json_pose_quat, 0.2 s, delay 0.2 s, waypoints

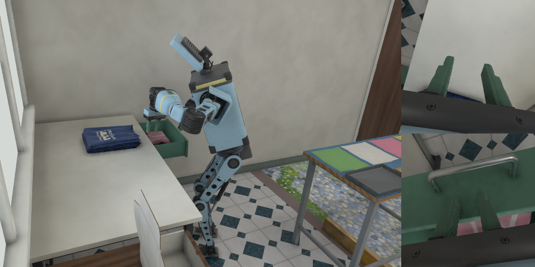R 251 -430 762, 39 17 -91, -43 90 -1, 27. L 353 335 1070, 15 0 -99, 76 64 11, 41. Base. Camera 106 1923 1769, -1 -91 -40, -100 -2 6
{"right": {"position": [0.251, -0.430, 0.762], "rotation": [0.213, -0.216, 0.952, 0.042], "gripper": 0.027}, "left": {"position": [0.353, 0.335, 1.070], "rotation": [0.067, 0.421, 0.904, 0.031], "gripper": 0.041}, "base": [0.000, 0.000, 0.000]}

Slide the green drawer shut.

{"right": {"position": [0.254, -0.427, 0.753], "rotation": [0.214, -0.215, 0.952, 0.041], "gripper": 0.024}, "left": {"position": [0.353, 0.335, 1.069]}, "base": [0.000, 0.001, 0.000]}
